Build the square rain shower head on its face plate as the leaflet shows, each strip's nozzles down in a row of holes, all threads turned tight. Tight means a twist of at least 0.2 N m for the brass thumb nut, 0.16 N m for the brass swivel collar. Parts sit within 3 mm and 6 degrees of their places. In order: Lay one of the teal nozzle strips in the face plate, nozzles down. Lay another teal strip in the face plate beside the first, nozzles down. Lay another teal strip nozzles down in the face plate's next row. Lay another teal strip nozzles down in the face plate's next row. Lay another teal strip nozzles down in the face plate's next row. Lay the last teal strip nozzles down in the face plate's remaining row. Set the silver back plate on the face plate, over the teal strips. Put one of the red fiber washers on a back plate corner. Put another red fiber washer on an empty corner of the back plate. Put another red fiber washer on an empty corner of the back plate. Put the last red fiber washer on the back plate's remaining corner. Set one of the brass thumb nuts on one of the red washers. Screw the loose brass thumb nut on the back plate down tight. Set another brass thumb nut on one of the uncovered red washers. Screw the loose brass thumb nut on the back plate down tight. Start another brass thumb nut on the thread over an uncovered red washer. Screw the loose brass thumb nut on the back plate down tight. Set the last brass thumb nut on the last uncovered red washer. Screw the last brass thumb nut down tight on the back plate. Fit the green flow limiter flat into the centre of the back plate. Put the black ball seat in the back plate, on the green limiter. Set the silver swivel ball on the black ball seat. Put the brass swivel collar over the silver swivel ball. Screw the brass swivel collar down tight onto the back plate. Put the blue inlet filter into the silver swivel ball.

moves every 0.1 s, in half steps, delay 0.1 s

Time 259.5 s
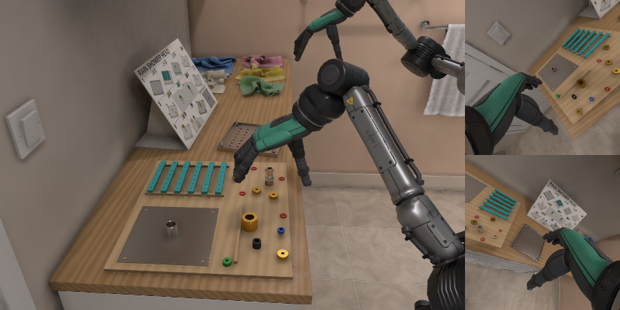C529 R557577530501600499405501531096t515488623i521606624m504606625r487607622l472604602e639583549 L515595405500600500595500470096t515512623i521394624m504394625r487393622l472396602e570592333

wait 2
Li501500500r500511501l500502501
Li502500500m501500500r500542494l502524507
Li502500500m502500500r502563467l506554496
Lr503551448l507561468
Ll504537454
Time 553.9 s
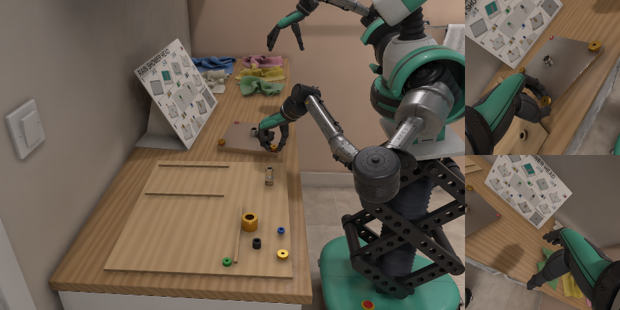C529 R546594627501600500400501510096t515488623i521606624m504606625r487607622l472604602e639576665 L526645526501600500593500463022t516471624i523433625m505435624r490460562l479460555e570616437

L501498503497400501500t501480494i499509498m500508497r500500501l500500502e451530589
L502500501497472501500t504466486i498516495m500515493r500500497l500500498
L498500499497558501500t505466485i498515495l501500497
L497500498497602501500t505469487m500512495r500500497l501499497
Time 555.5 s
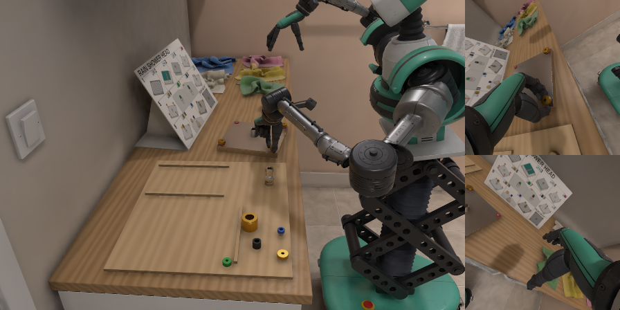C529 R546594627501600500400501510096t515488623i521606624m504606625r487607622l472604602e639576665 L525645526500600499521499402021t515471624i524433625m506436624r491460560l478460554e571609432

L502500501500396500500
L501500503500394500500t500501500
L501500503500392500500t500502500i500501500r500500502l500500502
L499498502498390499500t499498500i500505500m500502501r499500506l500501506e450530575
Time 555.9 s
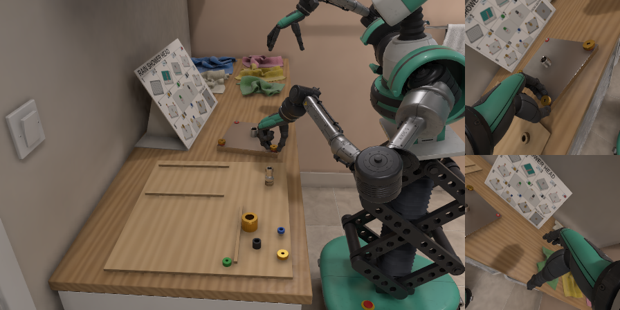C529 R546594627501600500400501510096t515488623i521606624m504606625r487607622l472604602e639576665 L526645526500600500589500455023t516472624i524432625m506435624r491460560l478460554e571615436

L499500502498388499500t500491498i499505499m500502500l500501505
L499498502497414501500t502477493i498510497m500508497r499499501l501500501
L502500501497458501500t505465485i498515494m500513494r500500497l501499497
Lt506472489i498511496m500508496r500500497
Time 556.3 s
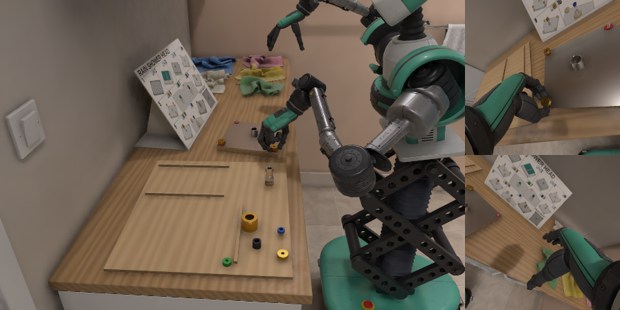C529 R546594628501600500400501510096t515488623i521606624m504606625r487607622l472604602e639576664 L526645526500600501598500522016t512469623i523437625m506438623r490460564l479460558e563621450

Lt507477492i498509497m500506498r500500497l501500498
L497498501t507479493i498509497m499505498r500500497l500500498
L497500501497526498500t506481494i499508498m499504499l500500498
L497500501498570499500t506484495i499506498m500503499r500499497l500500498e522470436
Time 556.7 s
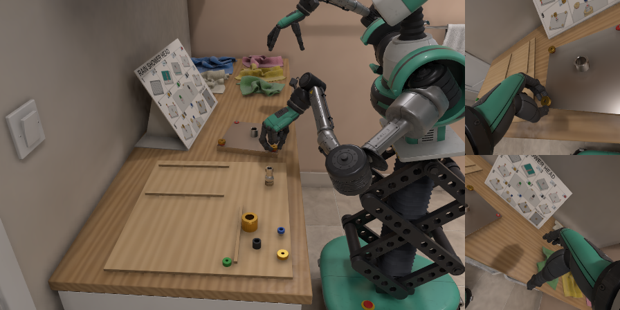C529 R546594627501600500400501510096t515488623i521606624m504606625r487607622l472604602e639576664 L526645526500600501598500521016t512468623i523437625m506439623r490460560l479460555e564620449

L497500501500600500500t505486495i499505498m500501499r500499497l500499498
L499500502500610500500t505487496l500499498
L498500503500610500500t503488497r500499498l500499498
L498500503500608500500t502482494i499510497m500504499
